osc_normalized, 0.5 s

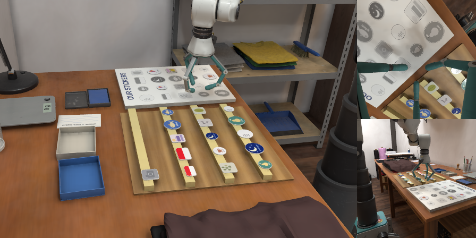R 405 -307 35, 0 0 -100, -22 98 0, 47, tips 0 -30 167, 26 16 168, -26 15 168. Base. Camera 820 834 636, -26 -83 -50, -96 27 6

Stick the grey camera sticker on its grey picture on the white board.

[0.394, 0.622, 0.001, 0.000, 0.008, -0.013, 0.46, 0.000, 0.000, 0.000, 0.000, 0.000, 0.000, 0.000, 0.000, 0.000, 0.000, 0.000, 0.000]
